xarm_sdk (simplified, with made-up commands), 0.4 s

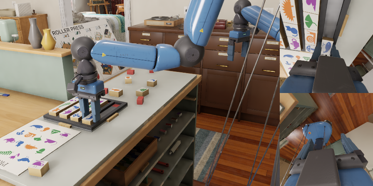R 315 -216 105, 0 0 -100, 0 -100 0, 94. L 292 576 47, 0 -1 -100, -91 -42 0, 33. Base. Camera -480 929 456, 76 -54 -37, -59 -81 -3
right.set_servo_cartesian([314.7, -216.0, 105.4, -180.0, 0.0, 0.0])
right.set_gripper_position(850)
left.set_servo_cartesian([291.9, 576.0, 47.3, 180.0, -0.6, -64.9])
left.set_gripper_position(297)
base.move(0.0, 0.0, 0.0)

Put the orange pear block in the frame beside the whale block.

right.set_servo_cartesian([314.4, -215.6, 105.6, -180.0, 0.0, 0.0])
left.set_servo_cartesian([291.4, 578.9, 49.7, 180.0, -0.2, -64.9])
left.set_gripper_position(433)
base.move(-0.3, 0.0, 0.0)
